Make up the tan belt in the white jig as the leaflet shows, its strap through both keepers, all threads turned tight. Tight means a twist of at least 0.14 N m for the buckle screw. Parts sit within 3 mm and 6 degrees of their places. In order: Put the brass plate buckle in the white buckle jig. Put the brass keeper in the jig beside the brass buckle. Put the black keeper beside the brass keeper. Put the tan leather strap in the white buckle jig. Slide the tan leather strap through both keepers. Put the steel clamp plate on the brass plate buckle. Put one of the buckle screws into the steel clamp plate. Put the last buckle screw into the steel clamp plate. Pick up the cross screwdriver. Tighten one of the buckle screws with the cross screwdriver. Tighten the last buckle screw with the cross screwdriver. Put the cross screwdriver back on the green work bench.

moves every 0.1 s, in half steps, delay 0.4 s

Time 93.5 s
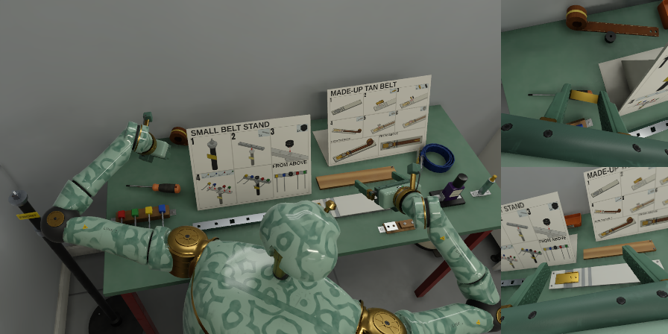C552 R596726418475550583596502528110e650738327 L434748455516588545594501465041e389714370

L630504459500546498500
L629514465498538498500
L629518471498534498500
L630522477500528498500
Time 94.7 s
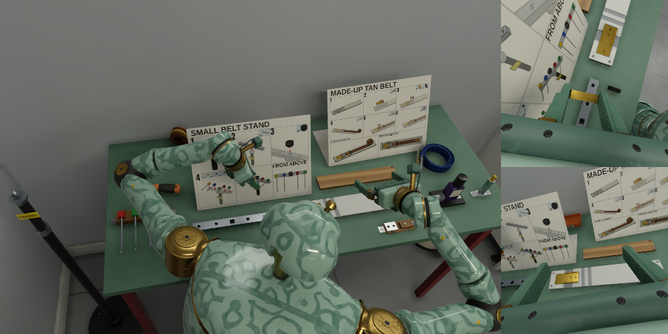C552 R596726418475550583596501528110e650738327 L513753434546588513528500404041e421731422

L614560508
L612566508500502498500
L608570507502502498500
L596572508
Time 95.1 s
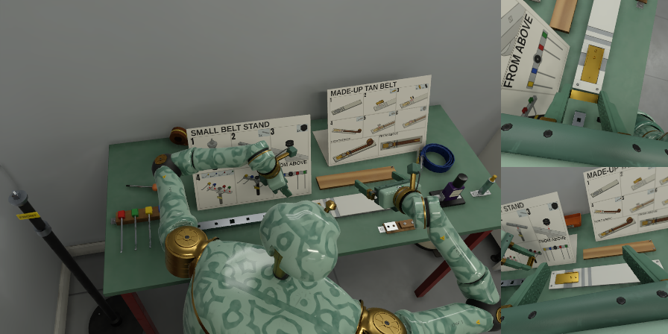C552 R596726418475550583596501528110e650738327 L540763434547588510522499403041e445737433

L582568507
L554552503
L532534503
L514518501
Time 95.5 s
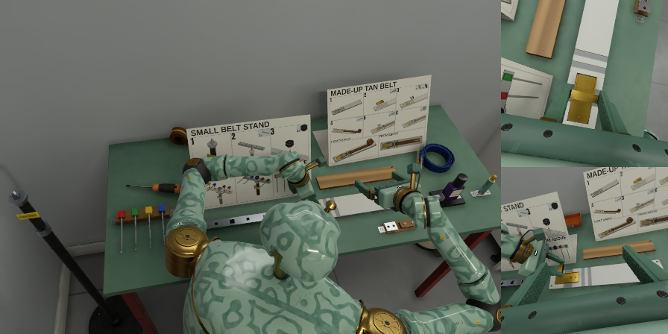C552 R597726418475550583596501528110e650738327 L563777436548587509520499402041e467744434

hold
hold
hold
hold
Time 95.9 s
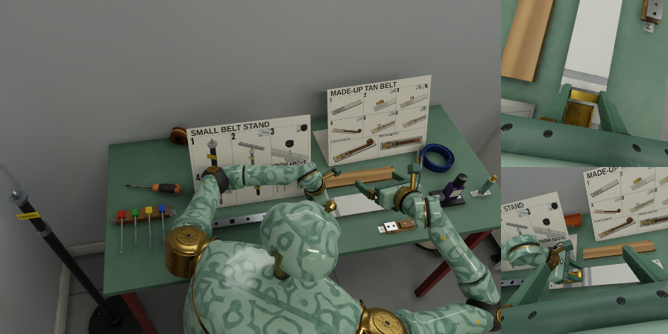C552 R596726418475550583596501528110e650738327 L577789437548587510520500402041e479751431

hold
L498498500
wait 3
L500504500
L500508500
L498510498
L498508498
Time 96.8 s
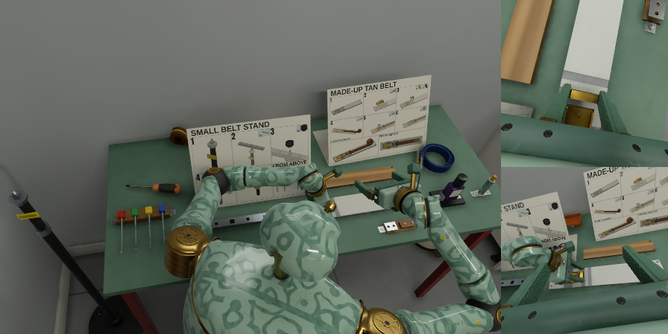C552 R596726418475550583596502528110e650738327 L577789437548587510520500402041e479751431

L500506500
L500506500
hold
L500502498
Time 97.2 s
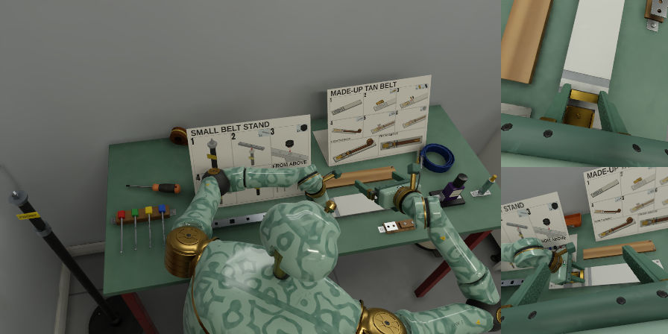C552 R596726418475550583596502528110e650738327 L577791437548587510520500402041e478752430

L498500498
hold
L498500500
hold
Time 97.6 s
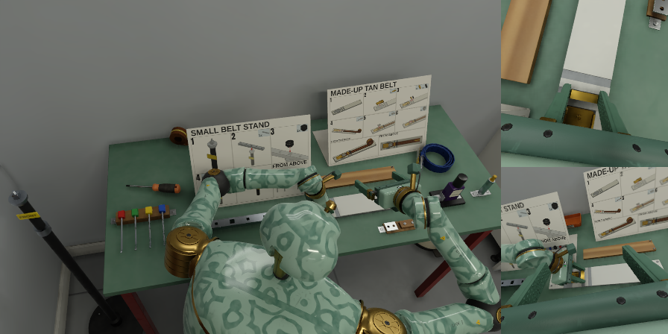C552 R596726418475550583596502528110e650738327 L577792437548587510520500402041e478752430

L500500500
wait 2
L498498500500500498511
hold
L500500500500500500500
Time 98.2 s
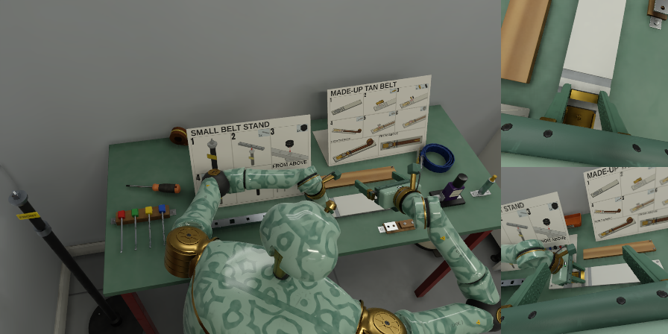C552 R596726418475550583596502528110e650738327 L577793437548587510520500402041e478753430

hold
L500498498
hold
hold
hold
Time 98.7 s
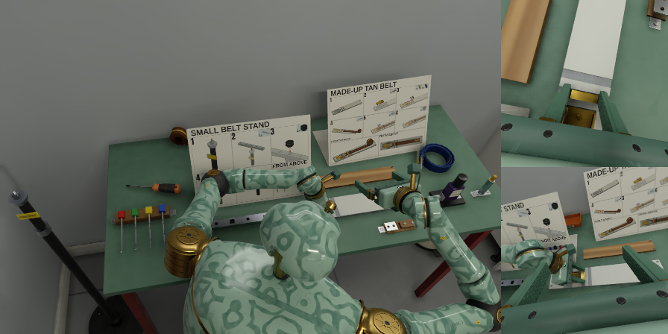C552 R596726418475550583596502528110e650738327 L577793437549587510520500402052e478753430

L498496500
L494484499
L484468501500498502500
L460446497499490506500
L436430493497482508500
L411428488495474512500
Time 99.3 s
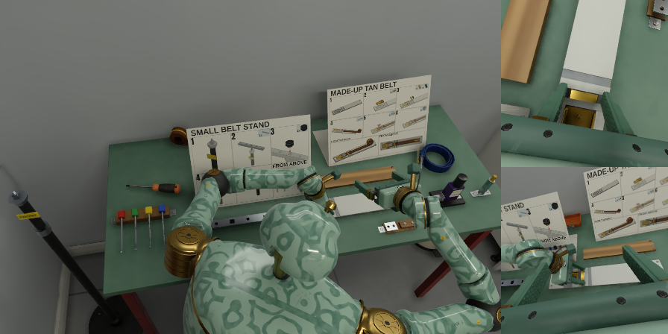C552 R597726418475550583596502528110e650738327 L577792437549587510520500402052e478753430

L393434483495468516504
L381442480492462519500
R498500498 L375448479490456519504
R488508497498494500500 L371454479488452519500
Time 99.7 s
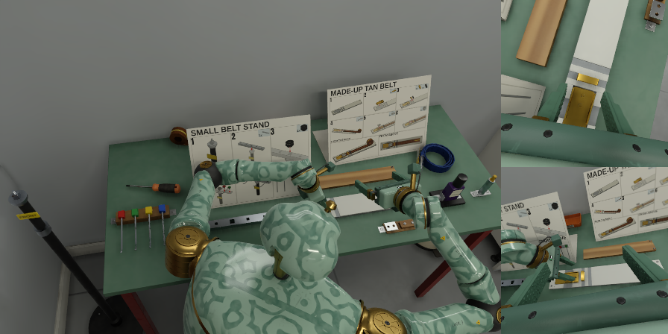C552 R597726418475550583596502529110e650738327 L567780436544589513529500404052e473746433

R472518496496486498486 L371460479486448519504
R448536496492472495500 L369464481485446517500e425472486
R426554492488460495475 L367468483483442515505
R409568488487450493500 L367470485483438515500
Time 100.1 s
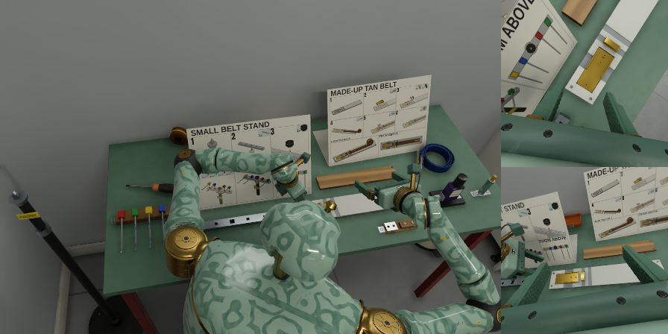C552 R596727418473550582595502530110e650739327 L538767431526595519560500420060e454732435

R401574486487446491486 L369472487481436512504
R399578485489444489500 L368476489481432508500
R399578483489442487496 L372478491481428506504
R403578482489444485500 L380482496480428504500
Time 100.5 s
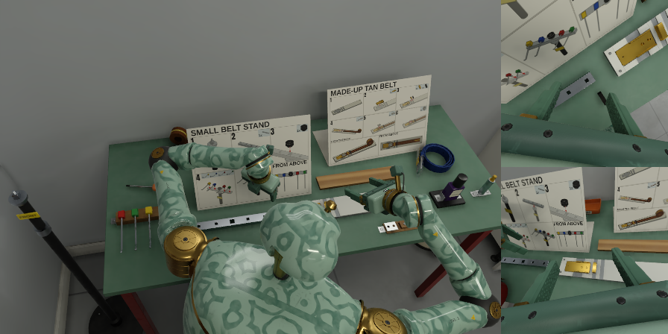C552 R584736416458556571586501550080e648741330 L513760428512598516585499447069e441728432

R407578482491446485500 L387484502480428502505
R407580484493444485500 L391486507482426500500
R409580484495444484500 L399490511484426499504
R413580485497446484500 L406492518486426495500
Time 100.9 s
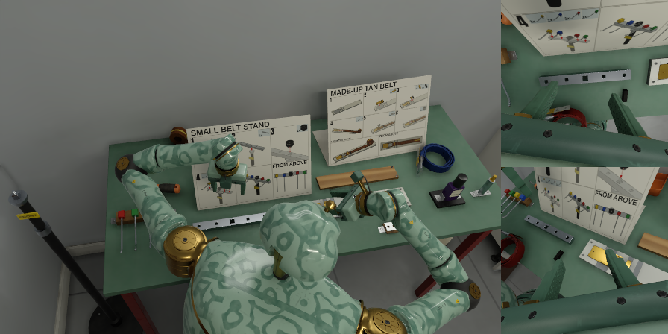C552 R562753413439566543558501582062e642747341 L486755426502600506600498495077e420725421

R417582485499448484500 L414494525488426495500
R425576488501454486500 L421496529491426493500
R439568491501462488500 L429498534493426493500
R458552492501474492500 L432500540495426494500
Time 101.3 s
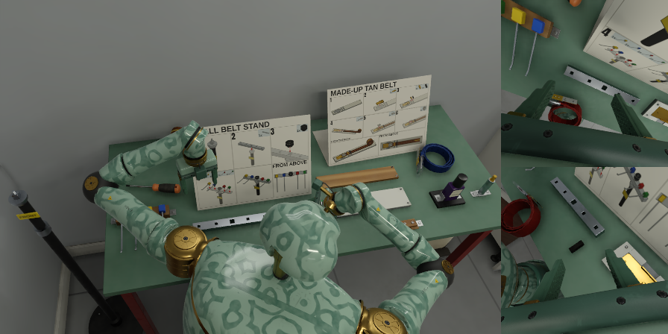C552 R542771410435575513520500598062e631749356 L464753428504600494588499548086e402723404

R478534496500486496500 L440504547497426492500
R494514497502494498500 L447506552499428492500e493504483
R500504498 L451506558501426494500
L458508565501426494500
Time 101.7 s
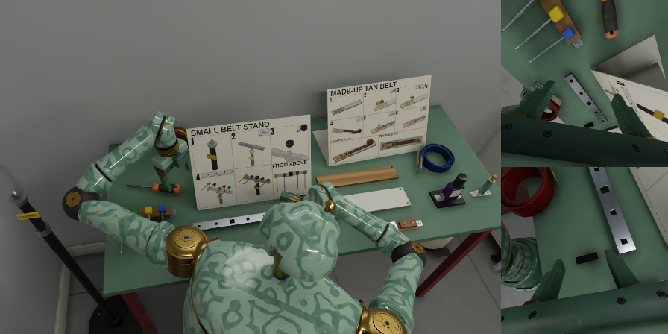C552 R527787408442581492487500599062e617751368 L447752435514599492549500587086e394720389

R500498500 L464512569503426494500
L469516578504426494500
L477518584504426496500
L484520593504426496500
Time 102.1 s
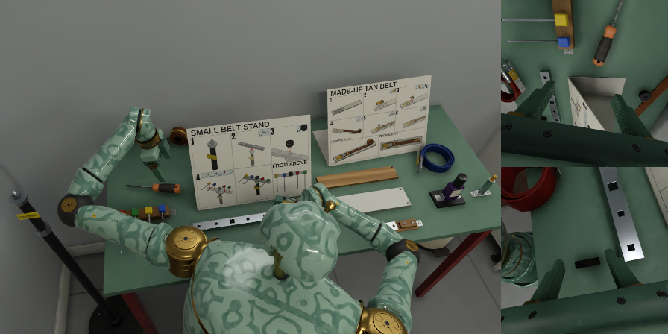C552 R525790408444582491483500599062e614752370 L435753447523597500496501600086e392720385

L490524599504428498500
L499530608506428499500
L506536615506428499500
L516540618506434501500
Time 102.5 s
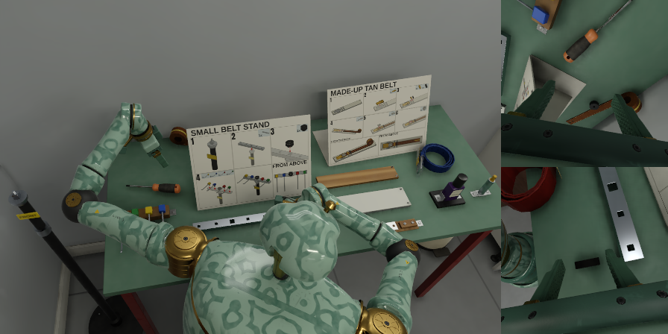C552 R525790408444582491483500599062e614752370 L429758467522596516438501579086e394722391

L524546618504442502500e575518589
L529550607504456502500e579514581
L530548593504468500500
L525538564504482500500
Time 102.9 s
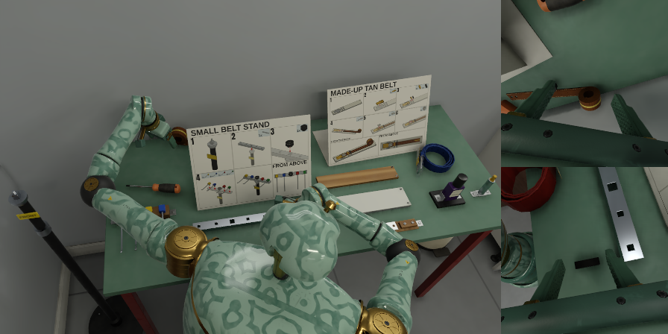C552 R525790408444582491483500599062e614752370 L428764487513596526409501542086e401724402

L517526538504492502500
L511512517
hold
hold
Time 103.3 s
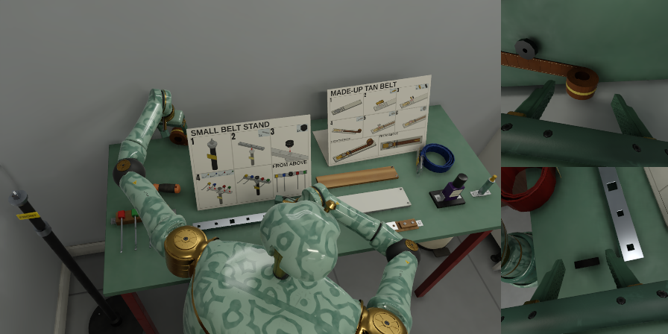C552 R525790408444582491483500599062e614752370 L433775509505595529401501513086e418728420

L500498500
hold
R500500500
R500504500
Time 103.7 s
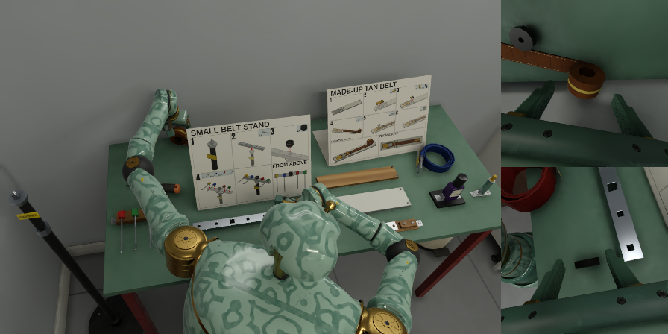C552 R525790408444582491483500599062e614752370 L435777512503595531401500510086e423729424

R498508498
R498510498
R498510500
R498510500
R498512498
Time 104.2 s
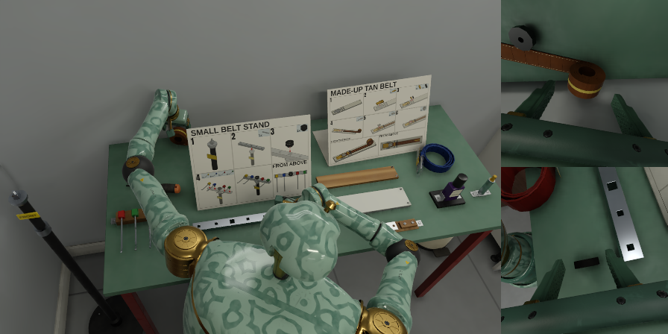C552 R525791408444582491483500599062e614752370 L435777512503595531401500511086e423729424

R498512498
R500510500
R500510500
R500510498
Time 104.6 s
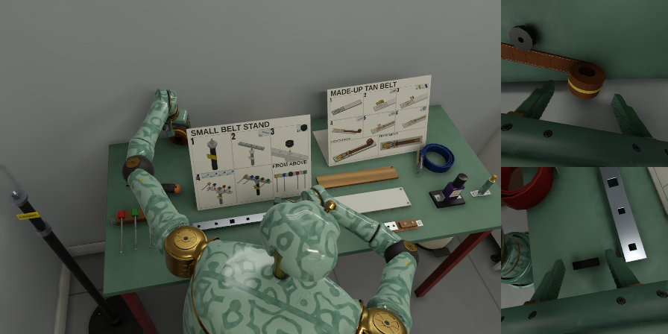C552 R525793408444582491483500599062e613753370 L435777512503595531401500511086e423729424

R500510498
R500510500
R500510500
R500500498
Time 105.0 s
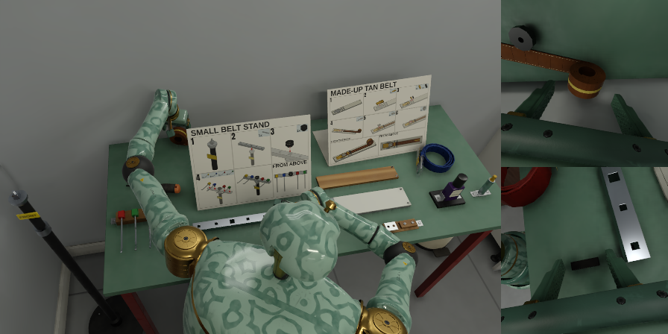C552 R525796408444582491483500599062e613754369 L435777512503595531401500511086e423729424

hold
hold
hold
hold
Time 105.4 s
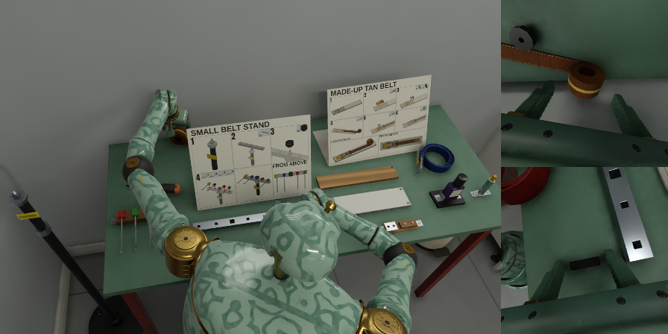C552 R525797408443582490483500599062e613755369 L435777512503595531401500511086e423729424

R500500500
hold
R500498500
R500496500500500500460
R500496500500500500460
R500498498500500500460
R500498498500500500490
R500500500500500500490
